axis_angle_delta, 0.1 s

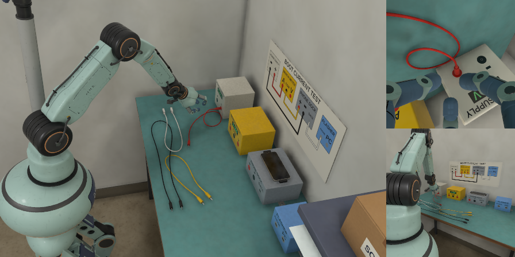R 576 348 110, 59 33 -73, 48 58 66, 25, tips 0 -21 146, 17 10 146, -18 10 146. Base. Camera 220 -968 1119, 19 74 -65, 97 -23 2

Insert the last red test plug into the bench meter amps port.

position: -0.9 -0.8 0.4; rotation: -0.62 0.01 0.79 12.8; gripper: 2.6; thumb: 0.0 0.0 0.0; index: 0.0 0.0 0.0; middle: 0.0 0.0 0.0
base: 0.0 0.0 0.0
